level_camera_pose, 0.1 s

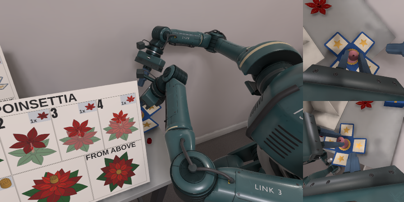R -2 445 619, -32 82 -47, -83 0 56, 0. L -7 481 527, -53 82 24, 42 1 91, 29. Base. Camera 539, 6 65 75, 100 -10 0
R500611405468582453417500556000 L498620382447582524542501591029 B500500500

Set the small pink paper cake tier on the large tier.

R500611405468582453417500556004 L498621382447582524542501591027
